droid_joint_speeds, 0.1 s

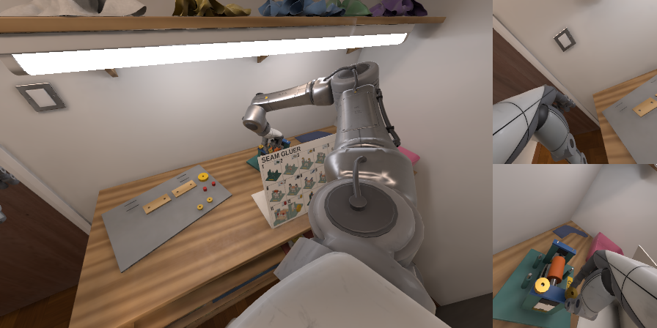R joints 75 87 -95 86 -111 86 -56, 521 -623 150, 0 -3 -100, -27 -96 3, 10, tips 15 30 134, 18 65 136, 7 48 68, -11 47 60. L joints 75 57 -53 123 61 -95 77, 635 150 361, 0 0 -100, -100 0 0, 104, tips 9 10 133, 25 -112 135, 6 -113 135, -11 -113 131. Torso joints 746. Base. Head -44 41. Camera 116 -61 652, 54 -53 -66, -70 -72 0

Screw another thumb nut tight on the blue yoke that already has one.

[-0.05, -0.20, 0.05, -0.41, 0.33, 0.37, 0.47, 1.00, 0.000, 0.000, 0.000, 0.000, 0.000, 0.000, 0.000, 0.000, 0.000, 0.000, 0.000, 0.000, 0.01, 0.00, 0.01, 0.01, 0.01, -0.01, 0.00, 0.00, 0.000, 0.000, 0.000, 0.000, 0.000, 0.000, 0.000, 0.000, 0.000, 0.000, 0.000, 0.000, -0.003, 0.000, 0.000, 0.00, 0.00, 0.00]
